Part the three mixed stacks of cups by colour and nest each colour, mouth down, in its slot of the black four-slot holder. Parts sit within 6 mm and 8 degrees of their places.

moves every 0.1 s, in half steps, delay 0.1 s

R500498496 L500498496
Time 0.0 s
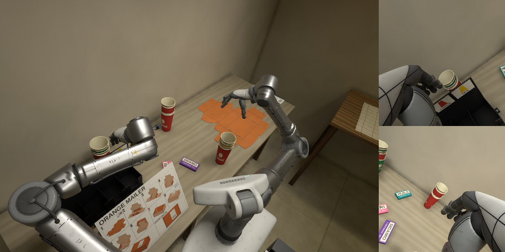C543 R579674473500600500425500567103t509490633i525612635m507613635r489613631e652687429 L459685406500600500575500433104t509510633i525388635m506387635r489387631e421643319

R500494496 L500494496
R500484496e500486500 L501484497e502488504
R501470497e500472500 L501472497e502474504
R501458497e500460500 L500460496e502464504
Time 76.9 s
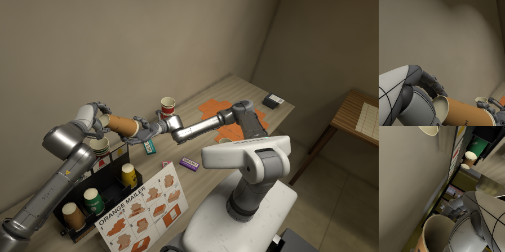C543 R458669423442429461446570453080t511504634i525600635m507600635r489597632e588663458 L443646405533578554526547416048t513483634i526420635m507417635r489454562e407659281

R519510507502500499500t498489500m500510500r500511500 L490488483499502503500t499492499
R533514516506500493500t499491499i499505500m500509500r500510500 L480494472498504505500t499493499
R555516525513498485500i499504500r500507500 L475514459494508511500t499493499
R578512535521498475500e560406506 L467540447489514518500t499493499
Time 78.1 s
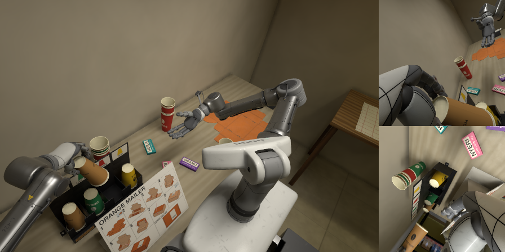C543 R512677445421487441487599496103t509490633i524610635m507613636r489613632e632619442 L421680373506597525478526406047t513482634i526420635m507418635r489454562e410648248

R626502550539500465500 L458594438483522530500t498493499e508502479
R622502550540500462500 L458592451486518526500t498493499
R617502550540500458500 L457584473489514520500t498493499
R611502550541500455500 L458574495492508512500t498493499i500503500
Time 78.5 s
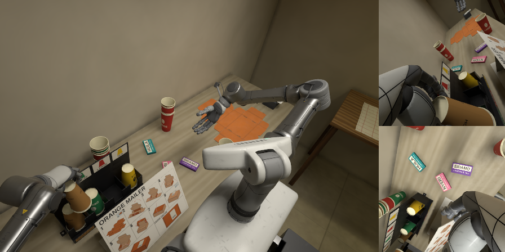C543 R538680455421524444513597523103t509490633i524610635m507613636r489613632e644612429 L412700361489598515461510409047t513482634i526420635m507418635r489454562e411651244

R604504549543500450500 L466554507494504507500t498493499
R599506549544500447500 L478534510t498493499
R597504548546500446500e512492483 L490518507t498493499
R594504547547498443500 L496506502t498494499
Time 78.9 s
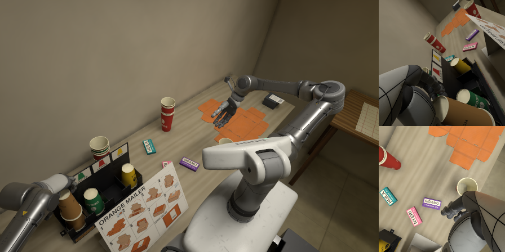C543 R560683466436565458544575548103t509490633i524610636m507613636r489613632e649608422 L405711363486598512458505410046t513482634i526420635m507418635r489454562e410655248

R587508546547496443500 Lt498494499
R582516544547496443500 L501498497t497494499
R568528537542498452500 Lt497493499
R550546528535498462500 Lt497493499
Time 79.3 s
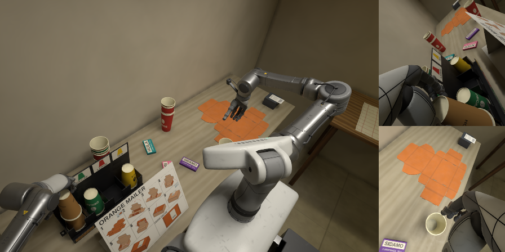C543 R580687477468593482565535568103t509490633i524610636m507613636r489613632e649607422 L405711363485598512458505410046t513482634i526420635m507418635r489454562e410656249

R532572516527498472500 Lt497493499
R513592505518498481500 Lt497494499
R504604498513498485500 Lt497494499
R498608496510498489500 Lt497493499
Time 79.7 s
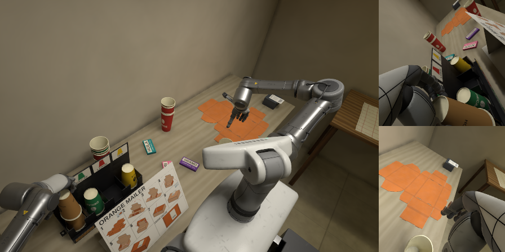C543 R586704480486599498568512572103t509490633i524610636m507613636r489613632e643610430 L405711363485598512458505409046t513482634i526420635m507418635r489454562e410656248

R498604495509498491500 Lt497493499
R498592495510500493500 Lt497494499
R499570494508500494500 Lt497494499
R500546496505500496500 Lt497493499
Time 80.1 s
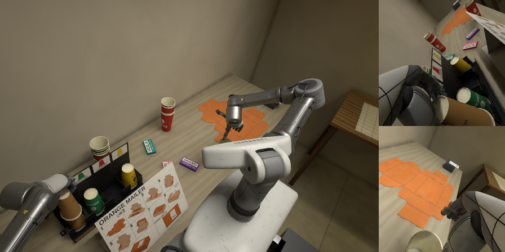C543 R586725480492600504568503573103t509490633i524610636m507613636r489613632e635619440 L405711363485598512458505409046t513482634i526420635m507418635r489454562e410655248

R500524496 Lt497492499i500505499m500504499
R501508497502500499500 Lt497492499
Lt497492499
Lt497492499i499504500
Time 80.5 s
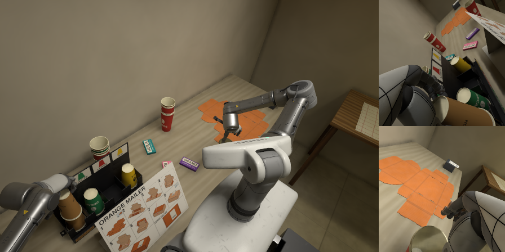C543 R586730480493600506568500573103t509490633i524610636m507613636r489613632e633621442 L405711363485598512458505409046t513482634i526421635m507418635r489454562e410655248

Lt497492499i499503500m500503500
R499504498 L498500501t497492499
R499516498 L492502506t497492499i500504499
R499528498 L486508513501500502500t497493499
